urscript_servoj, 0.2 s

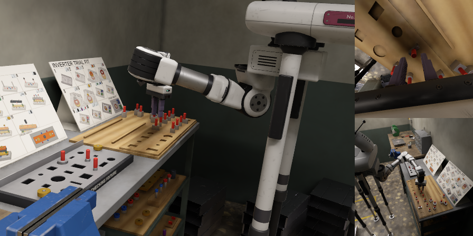R joints -44 104 87 118 76 86 37, 650 -121 950, 0 -1 -100, 94 -35 1, 30. Torso joints 617. Camera -30 1107 1294, 42 -87 -25, -89 -45 9
servoj([-0.7651, 1.8172, 1.5106, 2.0526, 1.3256, 1.5019, 0.6408])
rq_move(185)
set_torso([0.617])

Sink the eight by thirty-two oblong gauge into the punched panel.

servoj([-0.7650, 1.8101, 1.5207, 2.0563, 1.3367, 1.4947, 0.6399])
